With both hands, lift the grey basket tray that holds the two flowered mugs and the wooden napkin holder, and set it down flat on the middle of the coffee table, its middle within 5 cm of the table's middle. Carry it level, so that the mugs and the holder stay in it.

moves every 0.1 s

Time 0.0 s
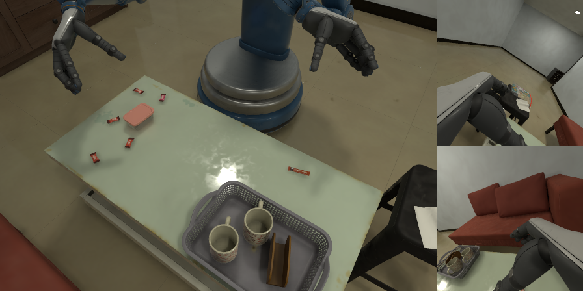C552 R409634428565560453443498418136t521485675i530648677m506649678r482650673l460647646e410640582 L585628421502542409400497497137t521515675i530352677m506351678r482350673l460353646e620660544

R500499501 L500499501
R503499498499499501500t500503501i500497501m500496500r500496500l500497501 L500499497501501500500t500497501i500503501m500504500r500504500l500503501
R506499495498498503500t500507501i500493501m500493500r500493500l500495503 L499499490502502500500t500493501i500507501m500507500r500507500l500505503
R514498487497495508500t500510501i500490501m500490500r500490500l500493504 L498499477504504501500t500490501i500510501m500510500r500510500l500507504e487504482
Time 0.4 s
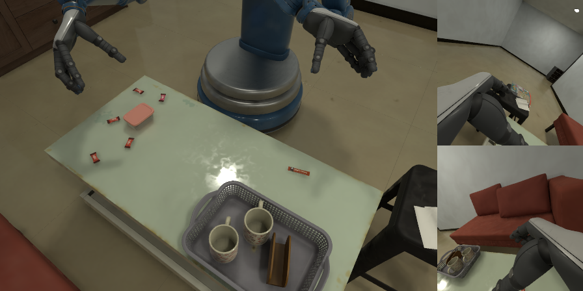C552 R410634426564561453444495417131t521490677i530642678m506644678r482644673l460643648e410639581 L584628419500543410400497499131t521510677i530358678m506357678r482356673l460357648e620661542

R521498478495492513500t500510500i500490500m500490500r500490500 L496499463506506502500t500490500i500510500m500510500r500510500e475508475
R528498470493489517500t500510500i500491500m500490500r500490500l501494503 L494499450509509502500t500490500i500509500m500511500r500510500l501506503
R533499466492487519500t500510500i500491500m500490500r500490500l501494503 L492500440511511502500t500490500i500509500m500511500r500510500l501506503
R537497463491486521500t500510500i500490500m500489500r500490500l500492503 L492499435512512502500t500490500i500510500m500511500r500511500l500508503e490495434
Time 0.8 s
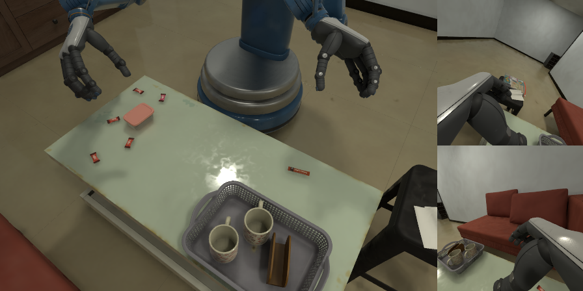C552 R421634414556571457463476410105t521503677i530629678m506630678r482630673l461635652e411636572 L581629397488555417401494511105t521497677i530371678m506371678r482370673l461365652e611663527

R538497462490486521500t500511500i500490500m500489500r500490500l500492503 L493498434512512503500t500489500i500510500m500510500r500511500l500508503e493490432
R538498463490486521500t500511500i500489500m500489500r500489500l500493502 L493497435512512503500t500489500i500511500m500510500r500511500l500507502e494486433
R537499464490486521500t500511500i500490500m500490500r500489500l500492501 L492497435511512503500t500489500i500510500m500510500r500510500l500508501e492482435
R537498464490486521500t500510500i500489500m500490500r500489500l500491501 L491498434511512502500t500490500i500511500m500511500r500510500l500509501e492478436
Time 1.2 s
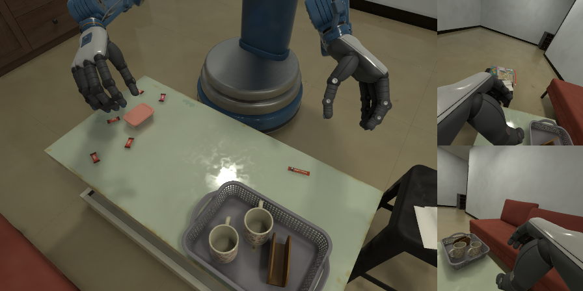C552 R436635398542581458492457410077t521517677i530615678m506616678r482616673l461623655e413630558 L577630371472567431404486525077t521483677i530385678m506384678r482384673l461377655e609657501

R538498463490487521500t500510500i500490500m500489500r500490500l500491500 L491498434511512502500t500490500i500510500m500511500r500510500l500509500e491475437
R538498463490487521500t500509500i500489500m500489500r500490500l500490500 L492497433512512502500t500491500i500511500m500511500r500511500l500510500e490471437
R538499464490486521500t500509500i500489500m500489500r500489500l500490500 L492497433511512503500t500491500i500511500m500510500r500511500l500510500e488467439
R537499465490486521500t500509500i500489500m500490500r500489500l500490500 L491497433511511503500t500491500i500511500m500510500r500511500l500510500e487463441
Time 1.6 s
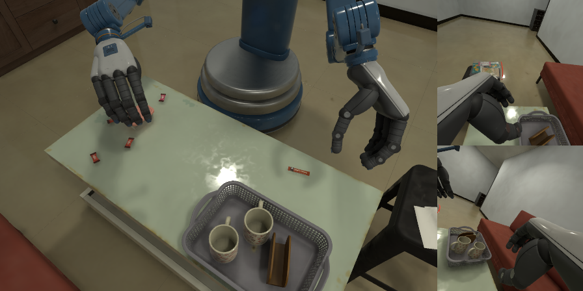C552 R450635382526585454524449418051t521529677i530601678m506602678r482602673l461610655e418622543 L573632344459576449410477538051t521471677i530399678m506398678r482398673l461390655e605646476

R537499465490486521500t500509500i500494500m500490500r500489500l500490500 L491499434511511502500t500491500i500506500m500510500r500510500l500510500e486459442
R536499466490486521500t500510500i500494500m500495500r500495500l500490500 L491498437510511502500t500490500i500506500m500505500r500505500l500510500e484455444
R534499468490487519500t500499500i500498500m500499500r500497500l500495500 L492498440509510502500t500501500i500502500m500501500r500503500l500505500
R532499472491488517500t501507498i500492498m500497499l500495500e520473467 L493497446508509502500t500493498i500508498m500503499l500505500
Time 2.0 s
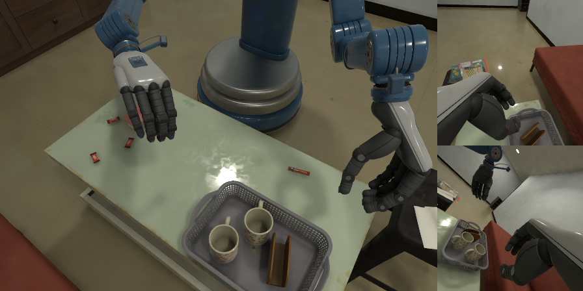C552 R463636368511584447553450432038t521536677i530594678m506595678r482594673l461600655e426613529 L569633319451581469418468547038t521464677i530406678m506405678r482405673l461400655e599628453

R527499476493490515500t500501500i500498500m500498500l500498500e514470470 L493498452507508502500t500499500i500502500m500502500l500502500
R523498478493491514500t500502500i500499500m500499500l500497500e512468472 L494497457506507501500t500497500i500502500m500501500r500501500l500503500
R522499480494492512500t500510498i500495499m500497499e516470474 L494498460505506501500t501488498i500506499m500503499
R521499481495493510500t500501500i500501500m500499500e520472475 L495497463503504500500t500499500i500499500m499500500
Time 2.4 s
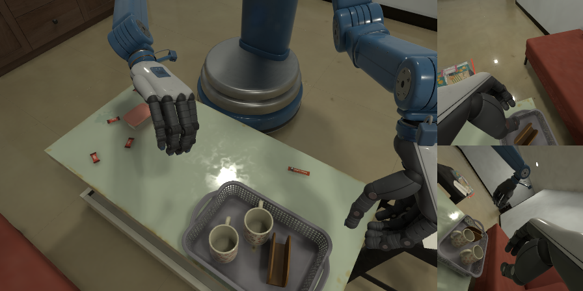C552 R473636358502581441570457443025t522544675i530589677m506592677r482594673l461596655e430601518 L566633302445582485425460552023t522455675i530412677m506409677r482407673l461404655e591608437

R518498483496495507500t500504500i500499500m500499500e523476475 L495498466502502500500m500500501
R515498486497497505500t499496502i500504501m500501501e522480480 L496498472501501499500m500499501
R511498490e520485485 L497497481
R507498496m500501500e515492490 L499497491498499499500
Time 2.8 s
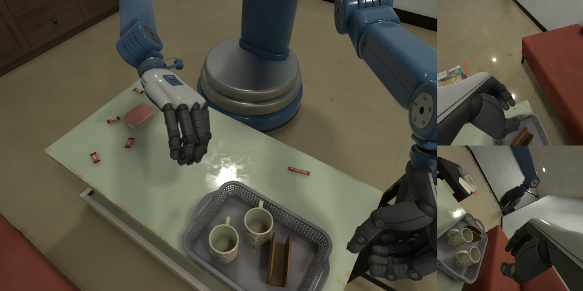C552 R478637351500579439575460447030t521541677i530592678m506592678r482594673l461596655e437592511 L565633291445583489426458553031t521460676i530408678m506407678r482407673l461404655e585589428

R503497500t500499500 L499498497
hold
hold
hold
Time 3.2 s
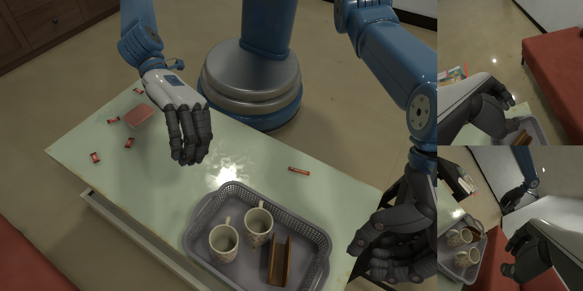C552 R478636351500579439575459447031t521540677i530593678m506593678r482594673l461596655e437592511 L564634290445583487425459553031t521460676i530408678m506408678r482407673l461404655e584588428

hold
hold
R500497503 L500497503
R500496504 L500495504
R500495504
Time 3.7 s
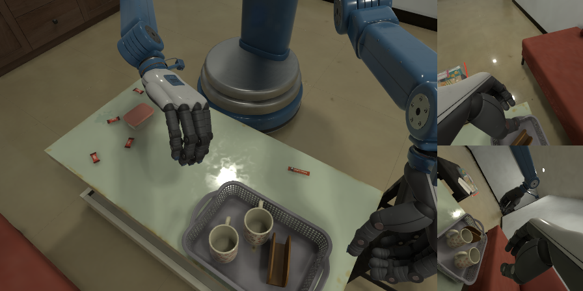C552 R478636351500579439575459447031t521540677i530593678m506593678r482594673l461596655e437592511 L564633291445583487425459553031t521460676i530408678m506408678r482407673l461404655e585589428

R500496503
hold
hold
R500499502 L500499503
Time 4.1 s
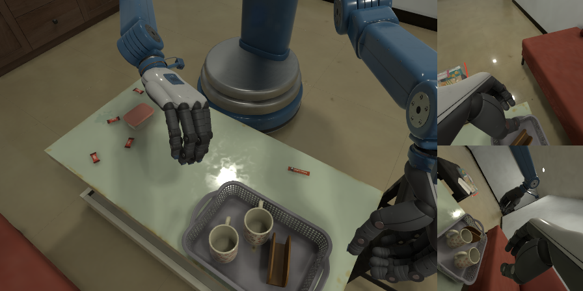C552 R478636351500579439575459447031t521540677i530593678m506593678r482594673l461596655e436592511 L564633291445583487425459553031t521460676i530408678m506408678r482407673l461404655e585589428

R500503503e508504496 L500503503e497498497
R500509503e507511496 L500510502e497504497
R500517502e508518496 L500517502e497510497
R500523501e510522496 L500522502e497514497
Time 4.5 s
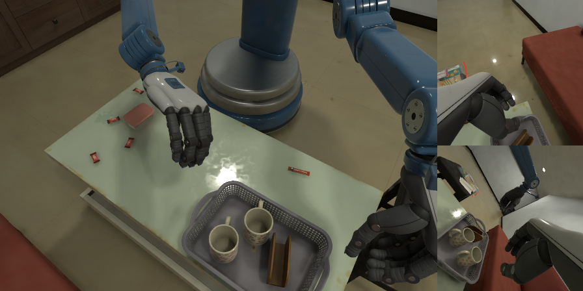C552 R478640352500579439575459447031t521540677i530593678m506593678r482594673l461596655e437596511 L564637291445583487425459553031t521460676i530408678m506408678r482407673l461404655e585593428

R500523502e510522497 L500522502e497515498
R500520503500500500500e508521497 L500520502e497514498
R499517503e507520497 L500518502e497513497
R500516502e507520496 L500517502e497513497
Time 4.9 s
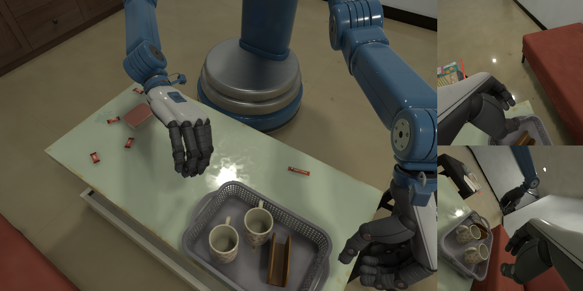C552 R478650352500579439575459447031t521540677i530593678m506593678r482594673l461596655e437605511 L564647291445583487425459553031t521460676i530408678m506408678r482407673l461404655e585602428

R500518502e507521497 L500518502e497514497
R500519502e507521497 L500519502e496515497
R500520502e507522497 L500520502e496515498
R500520502e507522497 L500520503e497516498
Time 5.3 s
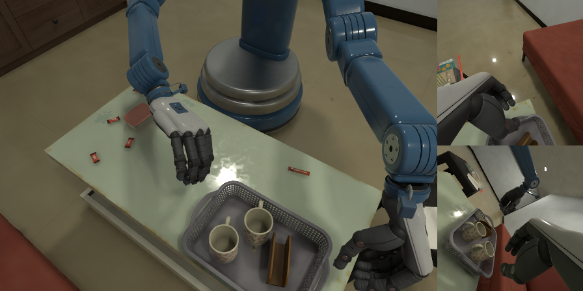C552 R478658352500579439575459447031t521540677i530593678m506593678r482594673l461596655e437613511 L565656291445583487425459553031t521460676i530408678m506408678r482407673l461404655e585610428

R500519502e507522497 L500519502e497515498
R500519502e507522497 L500519502e497515497
R500519502e507522497 L500519502e497515497
R500519502e506521497 L500519502e497515498
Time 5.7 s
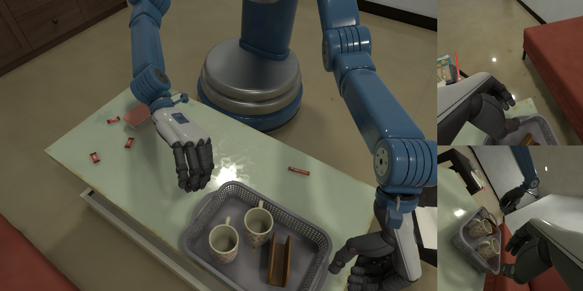C552 R478667352500579439575459447031t521540677i530593678m506593678r482594673l461596655e438622511 L564664291445583487425459553031t521460676i530408678m506408678r482407673l461404655e585619428

R500519502e506521497 L500519502e497515498
R500516502e505520497 L500516502e497514497
R500511502e504517497 L500511502e498512497
R500503502
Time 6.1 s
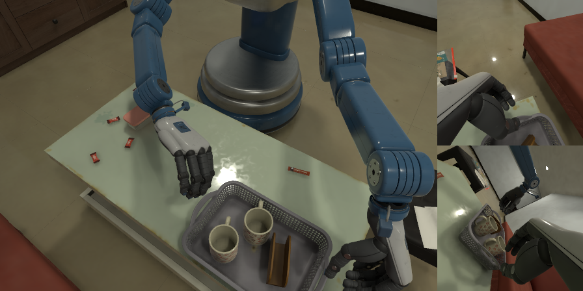C552 R478675352500579439575459447031t521540677i530593678m506593678r482594673l461596655e437630511 L565672291445583487425459552031t521460676i530408678m506408678r482407673l461404655e585627428

hold
L500497502
hold
R500500502
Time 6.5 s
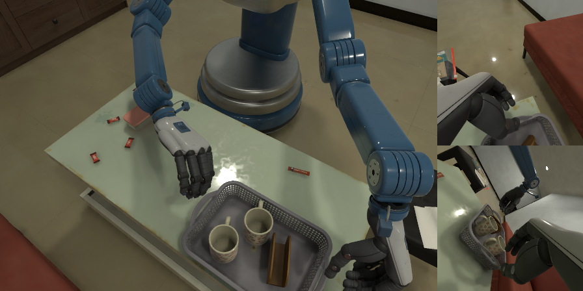C552 R478675352500579439575459447031t521540677i530593678m506593678r482594673l461596655e437631511 L565672291445583487425459553031t521460676i530408678m506408678r482407673l461404655e585628428

hold
R501500502 L499500503
R503504501 L498504505
R506512500e514500494 L495514507
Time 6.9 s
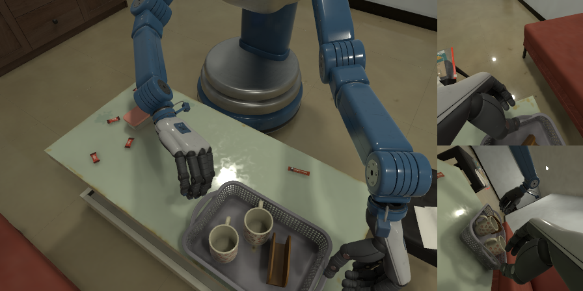C552 R479676352500579439575459448031t521540677i530593678m506593678r482594673l461596655e437631510 L564673292445583487425459553031t521460676i530408678m506408678r482407673l461404655e585629428

R509521497e521498491 L491525510
R510523495t500504500i500497500m500497500r500497500l500497500e527498489 L488531511t500497500i500503500m500504500r500503500l500503500
R511521495t500506500i500495500m500495500r500495500l500495500e530498488 L488528510t500495500i500505500m500506500r500505500l500505500
R507515497t500506500i500494500r500495500l500495500e527498490 L490519508i500505500m500506500r500505500l500505500
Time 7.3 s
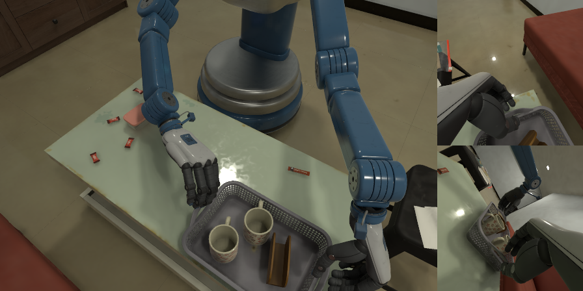C552 R483685349500579439575459447025t521544677i530590678m506590678r482591673l461593655e445630507 L560684295445583487425459553025t521457676i530410678m506411678r482409673l460407655e584637432

R505508499t500505500i500494500m500495500r500495500l500495500e521498493 L494512506t500496500i500505500m500506500r500505500l500505500
R503504501t500505500i500494500m500495500r500495500l500495500e516499495 L497505504t500497500i500505500m500506500r500505500l500505500
Rt500505500i500494500m500495500r500495500l500495500e511499496 Lt500497500i500505500m500506500r500505500l501505500
Rt500505500i500494500m500495500r500495500l500495500 Lt500497500i500505500m500506499r500505500l501506500
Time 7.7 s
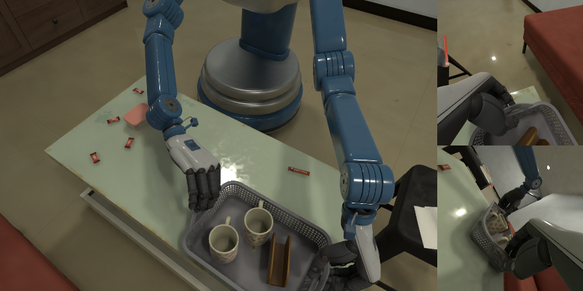C552 R484689348500579439575459447011t521550677i530582678m506584678r482585673l461587655e449630506 L558688296445583486425459553014t522453676i530417678m506418678r482416673l461413655e584640433

R499497503t500505500i500494500m500495500r500495500l500495500 Lt500496500i500506500m500500499r500505500l500505500
Rt500505500i500494500m500495500r500495500l500495500 Li500506500r500505500l500505500
Rt500500499i500495500m500495500r500495500l501495500 Lt500496500i500500499r500500499l500505500
Rt500500499m500495500r500495500l501495500 Lt500496500i500499499r500499499l500505500
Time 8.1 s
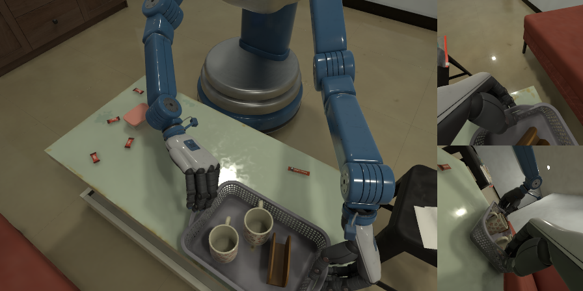C552 R484688348500579439575459447002t521553677i530576679m506577678r482578673l461580655e448630506 L559688296445583487425459553008t522449676i530420679m506419677r482420673l461420655e584640433

Rt500507498i500496498m500500499r500494500l500495500 Lt499496500
Rt502520494i499491496m500498498r500494500l500495500 Lt499496500
Rt503530489i499486494m500496497 Lt500496500
Rt503532487i499483493m500494497 Lt500496500
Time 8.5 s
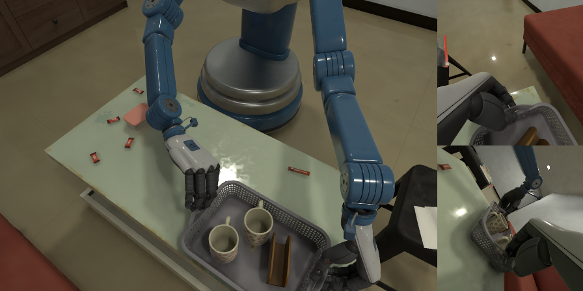C552 R484689348500579439575459447000t521557676i530575678m506575677r482571673l461574655e448630506 L558688296445583487425459553004t521443676i530419678m506418677r482419672l461423655e584640433

Rt503530488i498482493 Lt501497499i500503499m500501500l500498500
Rt503529488 Lt502486495i499509497m500504499r500501500
Ri498482492 Lt503476489i499515494m500506497r500503499
R501494503t504528488i499481492 L500496502t503474488i499516494m501506497r501504499
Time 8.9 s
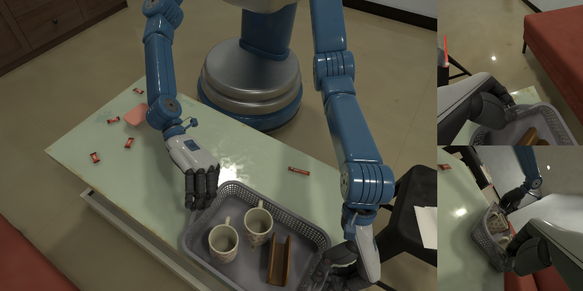C552 R484689348500579439575459447000t521558676i529575679m505576677r482571673l461574655e448630506 L558688296445583487425459553000t522440675i529420678m506421677r482419672l461421655e584640433

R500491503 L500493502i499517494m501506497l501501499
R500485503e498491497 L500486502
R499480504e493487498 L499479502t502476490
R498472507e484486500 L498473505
